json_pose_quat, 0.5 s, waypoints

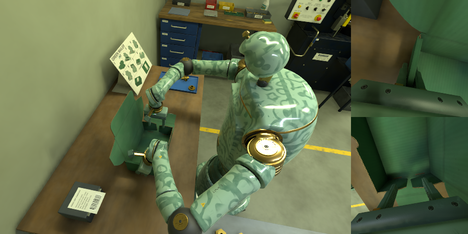R 493 -20 887, -1 -1 -100, 100 0 -1, 65. L 521 217 825, 43 5 -90, -1 -100 -6, 13. Base. Camera 345 560 1609, 6 -67 -74, -98 -16 7
{"right": {"position": [0.493, -0.020, 0.887], "rotation": [0.001, -0.707, -0.707, 0.005], "gripper": 0.065}, "left": {"position": [0.521, 0.217, 0.825], "rotation": [0.030, -0.975, 0.012, -0.222], "gripper": 0.013}, "base": [0.000, 0.000, 0.000]}

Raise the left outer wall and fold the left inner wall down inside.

{"right": {"position": [0.492, -0.021, 0.879], "rotation": [-0.002, -0.708, -0.706, 0.003], "gripper": 0.066}, "left": {"position": [0.523, 0.219, 0.833], "rotation": [0.001, -0.977, 0.014, -0.215], "gripper": 0.026}}
